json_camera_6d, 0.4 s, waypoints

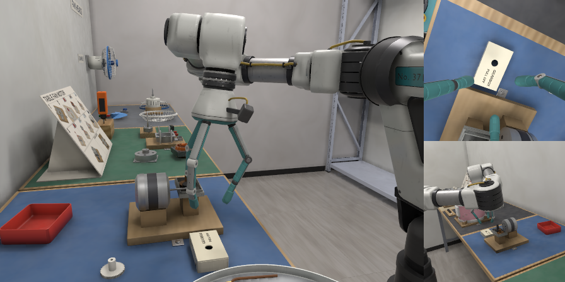R -13 105 584, -12 98 17, -99 -10 -13, 68, tips 0 -40 199, 35 20 199, -35 21 199. Camera 357, 0 -97 -24
{"arm": {"position": [-0.013, 0.105, 0.584], "rotation": [0.106, 0.182, -0.978, -0.987, -0.100, -0.125], "gripper": 0.068, "thumb": [0.000, -0.040, 0.199], "index": [0.035, 0.020, 0.199], "middle": [-0.035, 0.021, 0.199]}}

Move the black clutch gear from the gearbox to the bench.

{"arm": {"position": [-0.027, 0.065, 0.625], "rotation": [-0.397, 0.062, -0.916, -0.891, -0.266, 0.368], "gripper": 0.067, "thumb": [0.000, -0.040, 0.199], "index": [0.034, 0.020, 0.199], "middle": [-0.035, 0.021, 0.199]}}
